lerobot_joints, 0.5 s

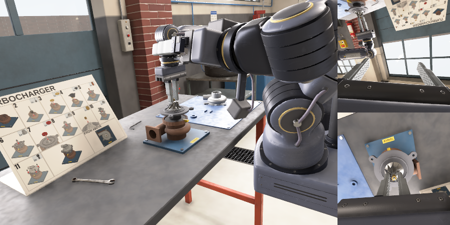R joints -11 67 63 67 115 -96 -101, 481 98 162, 0 0 -100, 18 98 0, 17. L joints 23 -40 -50 123 51 80 52, 213 386 351, 94 -34 -7, 35 90 27, 110. Torso joints 516. Base. Camera -55 775 394, 61 -73 -32, -78 -61 -10
{"right_j1.pos": -10.8, "right_j2.pos": 67.1, "right_j3.pos": 63.3, "right_j4.pos": 66.5, "right_j5.pos": 114.9, "right_j6.pos": -95.6, "right_j7.pos": -100.9, "right_grip.pos": 15, "left_j1.pos": 23.4, "left_j2.pos": -39.7, "left_j3.pos": -49.6, "left_j4.pos": 123.5, "left_j5.pos": 50.8, "left_j6.pos": 80.1, "left_j7.pos": 52.5, "left_grip.pos": 100, "t1.pos": 515.8, "forward.pos": 0.0, "left.pos": 0.0, "turn_left.pos": 0.0}

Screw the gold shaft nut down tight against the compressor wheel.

{"right_j1.pos": -9.8, "right_j2.pos": 69.2, "right_j3.pos": 67.6, "right_j4.pos": 66.5, "right_j5.pos": 111.4, "right_j6.pos": -98.2, "right_j7.pos": -132.1, "right_grip.pos": 0, "left_j1.pos": 23.5, "left_j2.pos": -39.7, "left_j3.pos": -49.5, "left_j4.pos": 123.4, "left_j5.pos": 50.9, "left_j6.pos": 80.1, "left_j7.pos": 52.5, "left_grip.pos": 100, "t1.pos": 515.4, "forward.pos": 0.0, "left.pos": -0.1, "turn_left.pos": 0.0}
